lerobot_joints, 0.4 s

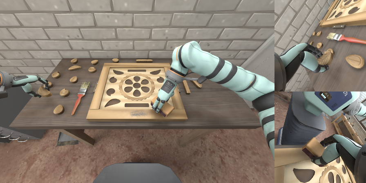R joints 73 54 -48 111 150 -107 -29, 392 -102 91, 0 -1 -100, -70 71 -1, 44, tips 13 13 104, 17 74 107, 3 67 106. L joints 30 116 -36 110 126 -35 -2, 467 438 86, -1 -1 -100, -95 32 0, 30, tips 13 -16 104, 18 -57 105, 4 -60 105. Torso joints 181. Base. Head 0 40. Camera 184 1 450, 61 0 -79, 0 -100 0
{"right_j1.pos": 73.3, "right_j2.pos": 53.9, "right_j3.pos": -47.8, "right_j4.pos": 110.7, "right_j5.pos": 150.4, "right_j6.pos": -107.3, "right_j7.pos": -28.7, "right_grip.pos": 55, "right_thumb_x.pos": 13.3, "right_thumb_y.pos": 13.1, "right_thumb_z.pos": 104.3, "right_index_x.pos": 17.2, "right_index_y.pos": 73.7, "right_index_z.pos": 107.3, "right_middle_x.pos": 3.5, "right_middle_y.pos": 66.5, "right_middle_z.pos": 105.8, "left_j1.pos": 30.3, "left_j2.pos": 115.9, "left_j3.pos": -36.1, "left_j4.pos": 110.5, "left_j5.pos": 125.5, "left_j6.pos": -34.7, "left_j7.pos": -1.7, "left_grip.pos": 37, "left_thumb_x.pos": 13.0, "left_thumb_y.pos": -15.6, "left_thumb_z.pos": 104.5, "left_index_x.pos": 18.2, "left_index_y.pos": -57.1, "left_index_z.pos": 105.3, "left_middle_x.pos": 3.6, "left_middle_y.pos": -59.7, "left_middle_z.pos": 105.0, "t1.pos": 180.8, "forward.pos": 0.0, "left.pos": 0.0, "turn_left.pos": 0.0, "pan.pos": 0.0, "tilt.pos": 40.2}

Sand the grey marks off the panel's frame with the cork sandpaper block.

{"right_j1.pos": 80.5, "right_j2.pos": 36.3, "right_j3.pos": -55.0, "right_j4.pos": 101.5, "right_j5.pos": 149.2, "right_j6.pos": -110.9, "right_j7.pos": -32.0, "right_grip.pos": 37, "right_thumb_x.pos": 12.1, "right_thumb_y.pos": 24.0, "right_thumb_z.pos": 102.5, "right_index_x.pos": 17.3, "right_index_y.pos": 73.8, "right_index_z.pos": 107.3, "right_middle_x.pos": 4.0, "right_middle_y.pos": 55.8, "right_middle_z.pos": 103.4, "left_j1.pos": 29.8, "left_j2.pos": 115.3, "left_j3.pos": -33.8, "left_j4.pos": 113.5, "left_j5.pos": 119.4, "left_j6.pos": -35.0, "left_j7.pos": 6.0, "left_grip.pos": 19, "left_thumb_x.pos": 13.9, "left_thumb_y.pos": -30.4, "left_thumb_z.pos": 101.5, "left_index_x.pos": 17.6, "left_index_y.pos": -48.9, "left_index_z.pos": 102.6, "left_middle_x.pos": 3.7, "left_middle_y.pos": -54.1, "left_middle_z.pos": 103.2, "t1.pos": 180.9, "forward.pos": 0.1, "left.pos": 0.1, "turn_left.pos": 0.0, "pan.pos": 0.0, "tilt.pos": 40.1}
